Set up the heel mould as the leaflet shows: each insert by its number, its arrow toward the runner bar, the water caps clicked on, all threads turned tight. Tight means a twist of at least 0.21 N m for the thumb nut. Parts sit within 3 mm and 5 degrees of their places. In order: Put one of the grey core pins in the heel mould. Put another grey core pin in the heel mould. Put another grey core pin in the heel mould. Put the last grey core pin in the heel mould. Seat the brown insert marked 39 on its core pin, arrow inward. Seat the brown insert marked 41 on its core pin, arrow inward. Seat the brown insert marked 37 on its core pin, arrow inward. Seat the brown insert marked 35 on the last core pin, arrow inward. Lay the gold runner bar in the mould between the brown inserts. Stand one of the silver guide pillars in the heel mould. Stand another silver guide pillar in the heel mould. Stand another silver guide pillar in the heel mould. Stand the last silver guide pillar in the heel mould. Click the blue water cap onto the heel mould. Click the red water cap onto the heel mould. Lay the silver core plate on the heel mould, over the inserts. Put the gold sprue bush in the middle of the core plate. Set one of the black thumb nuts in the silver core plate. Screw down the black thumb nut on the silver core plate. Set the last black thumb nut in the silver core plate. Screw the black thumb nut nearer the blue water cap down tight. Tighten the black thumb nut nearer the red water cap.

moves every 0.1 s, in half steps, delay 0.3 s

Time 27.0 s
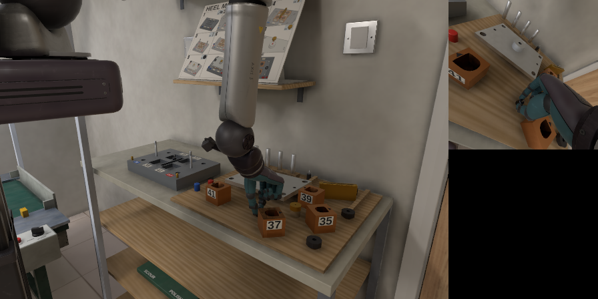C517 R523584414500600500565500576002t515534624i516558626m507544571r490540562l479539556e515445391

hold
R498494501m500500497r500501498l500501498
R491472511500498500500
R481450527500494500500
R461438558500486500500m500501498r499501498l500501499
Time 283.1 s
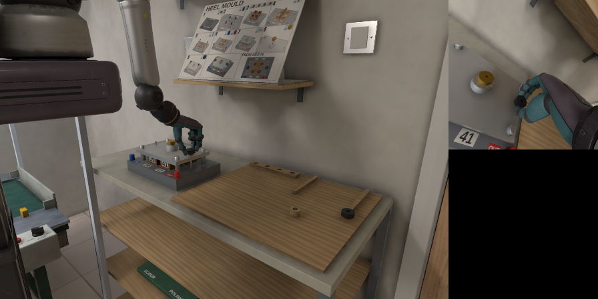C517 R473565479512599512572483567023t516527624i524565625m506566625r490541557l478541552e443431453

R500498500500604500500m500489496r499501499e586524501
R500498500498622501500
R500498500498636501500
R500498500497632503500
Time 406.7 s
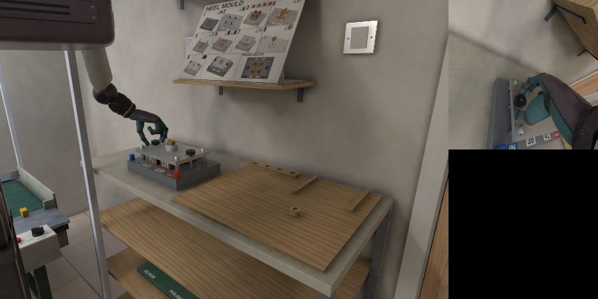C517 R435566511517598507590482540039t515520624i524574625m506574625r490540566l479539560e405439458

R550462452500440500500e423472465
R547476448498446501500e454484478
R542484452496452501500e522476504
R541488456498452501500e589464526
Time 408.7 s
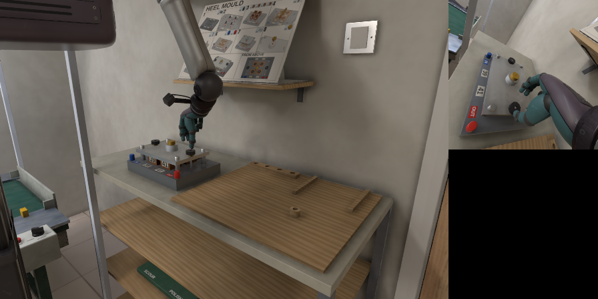C517 R472558479492598516456482588044t515517624i524576625m506576625r490540566l479539560e459432457

hold
hold
hold
R499508498t500503500i500498500m500498500
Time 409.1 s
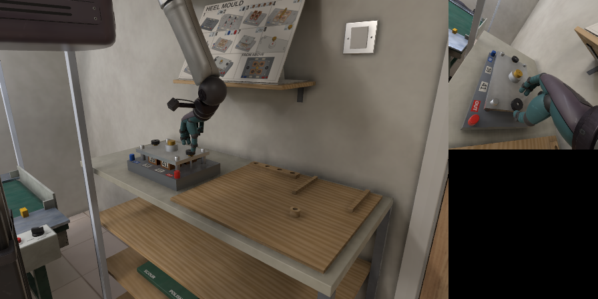C517 R473561479491598516453482586044t515517624i524576625m506576625r490540566l479539560e461434457

R499518498t500506499i500497499m500497499r500500499
R502524499t500501500i500499500m500499500r501500500
R502524499t500507499i499496499m500497499r500500499l500500499
R502516499t500499500i500500501m500500501r500500501l500501500
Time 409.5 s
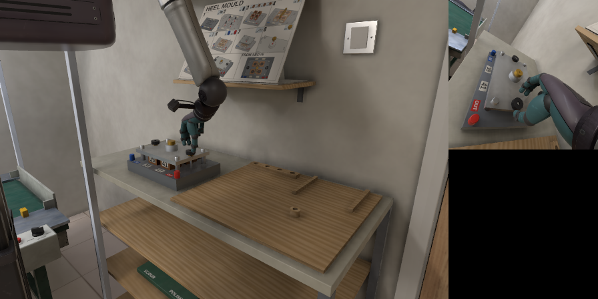C517 R473562479491598516453482586042t515518624i524575625m506575625r490540566l479539560e461435457

Rr499500500
Rl500500501
hold
hold
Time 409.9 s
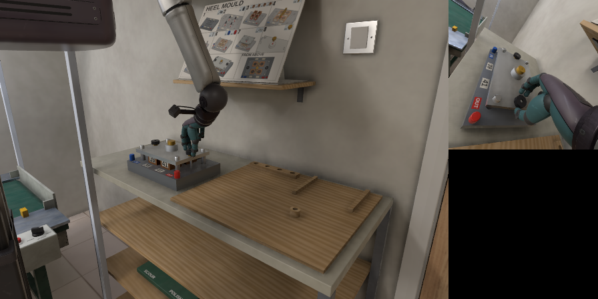C517 R473565479491598516453482586036t515522624i523573625m506573625r490540566l479539559e462439457

Rt500509501i500493500m500494500
R499498496500502500500
R499498496500504500500t500504500i500493499m500494499
Rt500501499i500497499
R499498498500506500500t501509497i499494498m500496498r500500499l501500499
R499498496500510500500t502518495i499490498m500492497r501500497l501500497
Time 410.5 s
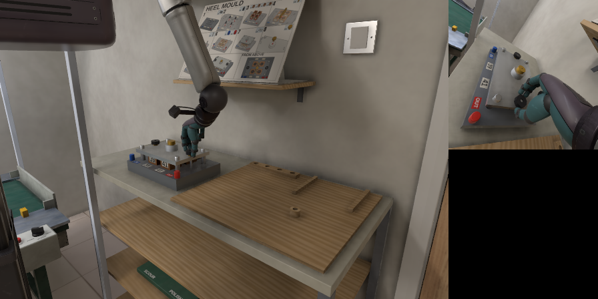C517 R473566479491598516453482587028t515526625i524569626m506570626r490540566l478539560e462439457

R499498496500526500500t503528491i498485496m499487495
R499498496502546499500t504532487i498483494m499484493r500500497l501500497
R498498499502570499500t504531488m499484494r500500497l501500497e489482503
R498498499502590499500i497484495r500500497
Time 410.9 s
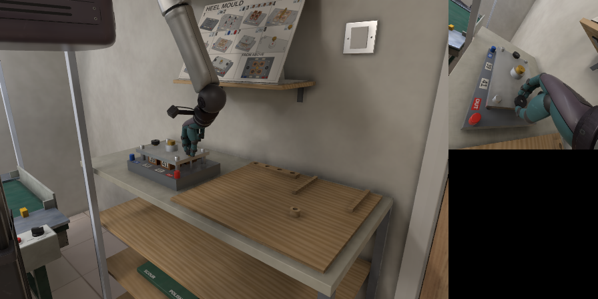C517 R473566479492598516456482588024t515528624i524566625m507568625r490540565l479539559e462438457

R498498499500602500500t507528490i497487496r500500497l500500498
R499498498500608500500t509525491i497490497m499486495r500500497l500500498e454484514
R501498498500608500500t510521493i497492497m499489496l500500498
R501498498500610500500t510518495i498494498m499491497r500501497l500501498
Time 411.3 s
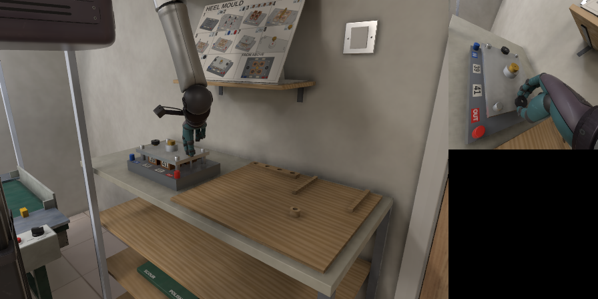C517 R472566479497598518486482597022t511529624i525563625m507568625r490540561l479539555e461436457

R501498498499610498500t509516495i498494498m499492497
R501498498499610498500t509515496i498495498l500501499
R499498498499610498500t510514497r499501499l500501499
R499498498502612499500t510515496i497494498
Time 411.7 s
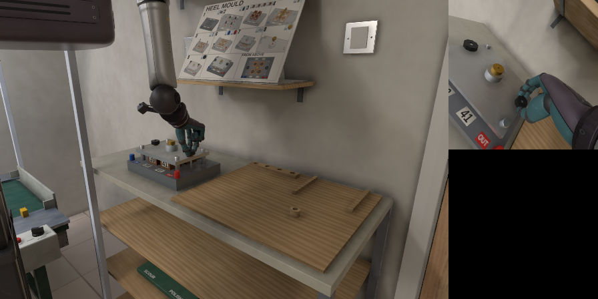C517 R472566480507598516543482589023t511528624i524564625m506568625r491540558l479539553e453434459

R499498498502612499500t510519495i497492498m500491497r499502499l500501499
R499498498500612500500t511520494
R499498496500612500500t512521494
R501498496498610501500t514520495
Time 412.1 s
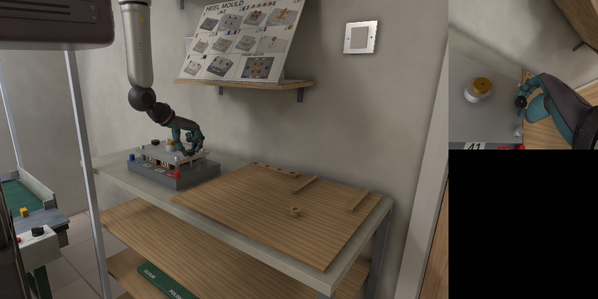C517 R472566480516598509585482550023t511528624i525564625m505567625r490541557l478541551e443432461

R500498494498598501500
R500498500499582502500t514517495m500494498r500501500
R498498501498556501500t514515496m500495498
R498498501500532500500t515513497i497492498m500496499
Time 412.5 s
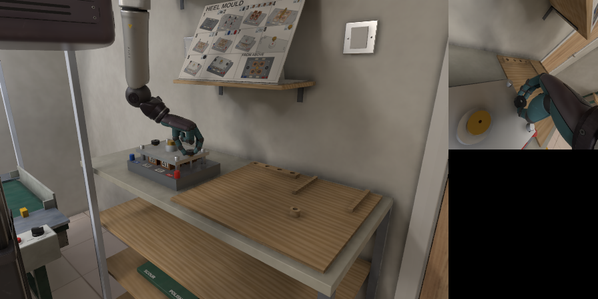C517 R473566480518598499598482492022t509528624i524565625m506565625r490542556l478541551e445435461

Rt514511498i497493498
R499498498t514509498i497494498m500496499
Rm500496498
Rt514507499i497494498m500497498
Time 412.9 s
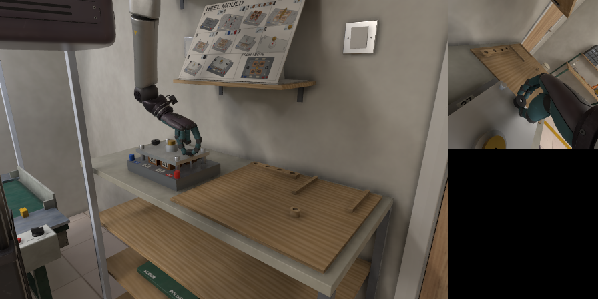C517 R473566480516598492589482459021t506530623i525565625m506566625r490543556l478541551e451439460

Rt507503500i499497499m500498499
R499498498500500500500t500500501i500499500m500500501
R499498498500498500500t500498500i500502500m500502500
R499498498500496500500t501496500i500504500m500504500
R499498496500480500500t504490500i500508500m500508500r500499502l500499501
